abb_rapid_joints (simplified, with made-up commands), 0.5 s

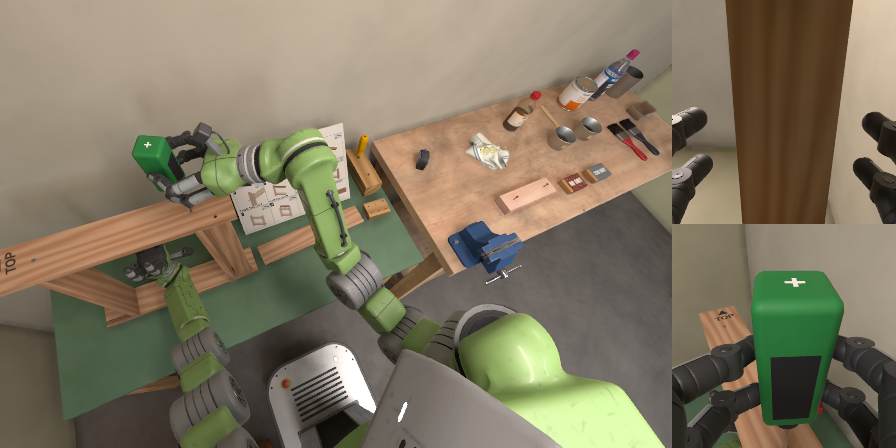R joints -21 18 69 67 73 -108 106, 552 146 575, 45 83 -32, 88 -47 4, 34, tips 19 -21 144, 18 30 147, -18 29 147, -18 -21 143. L joints 11 37 -6 38 -59 146 -48, 557 289 366, 0 -2 100, 100 0 0, 105, tips 18 60 147, 18 -60 147, -18 -60 147, -18 60 147. Torso joints 756. Base. Camera 175 56 1035, 35 -27 -90, -41 -90 11
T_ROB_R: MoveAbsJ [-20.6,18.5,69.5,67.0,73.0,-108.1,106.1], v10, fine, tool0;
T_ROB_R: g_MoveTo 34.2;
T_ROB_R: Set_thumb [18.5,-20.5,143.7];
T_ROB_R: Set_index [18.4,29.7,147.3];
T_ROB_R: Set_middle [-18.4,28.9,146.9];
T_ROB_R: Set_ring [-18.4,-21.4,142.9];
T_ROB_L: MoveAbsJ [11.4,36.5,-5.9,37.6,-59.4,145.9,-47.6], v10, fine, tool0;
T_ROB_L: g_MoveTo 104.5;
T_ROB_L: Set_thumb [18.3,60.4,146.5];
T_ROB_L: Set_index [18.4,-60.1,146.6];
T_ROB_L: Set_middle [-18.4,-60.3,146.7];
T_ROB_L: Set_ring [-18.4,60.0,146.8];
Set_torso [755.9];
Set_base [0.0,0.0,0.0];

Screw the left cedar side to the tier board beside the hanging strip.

T_ROB_R: MoveAbsJ [-21.0,17.7,69.4,67.1,71.2,-108.3,106.9], v40, fine, tool0;
T_ROB_R: g_MoveTo 19.4;
T_ROB_R: Set_thumb [18.8,17.7,121.0];
T_ROB_R: Set_index [18.4,-29.2,106.3];
T_ROB_R: Set_middle [-18.4,-29.2,106.9];
T_ROB_R: Set_ring [-18.4,27.4,110.1];
T_ROB_L: MoveAbsJ [11.4,37.5,-6.4,36.7,-60.1,146.8,-48.3], v10, fine, tool0;
T_ROB_L: g_MoveTo 104.2;
T_ROB_L: Set_thumb [18.3,60.4,146.6];
T_ROB_L: Set_index [18.4,-59.8,146.7];
T_ROB_L: Set_middle [-18.4,-60.2,146.8];
Set_torso [754.7];
Set_base [0.0,0.1,0.0];
